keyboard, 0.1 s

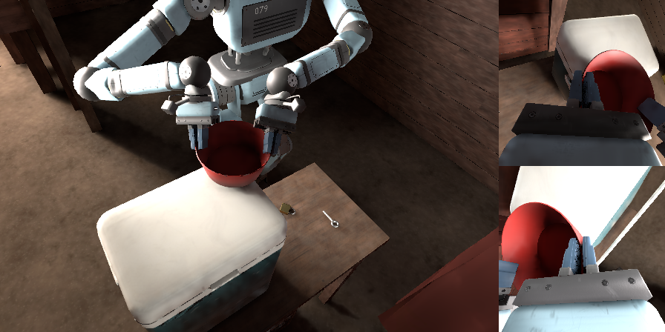R -101 584 542, 6 77 -63, -94 25 21, 8. L 77 573 520, -15 55 -82, -97 -25 1, 5. Camera 1089, 3 78 63, 100 -4 0

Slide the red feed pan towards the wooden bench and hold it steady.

R> z40 L> x5
